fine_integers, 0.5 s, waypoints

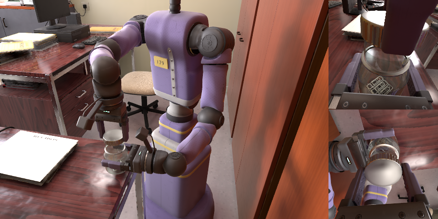R 427 85 114, 0 0 -100, 45 -89 0, 55. L 433 74 46, 45 -89 0, -89 -45 0, 64. Camera 724 496 474, -67 -55 -50, -63 77 1
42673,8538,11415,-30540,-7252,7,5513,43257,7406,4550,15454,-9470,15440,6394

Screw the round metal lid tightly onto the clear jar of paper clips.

42728,8518,9909,-30544,-7250,7,4531,43200,7368,4539,15455,-9471,15443,5385
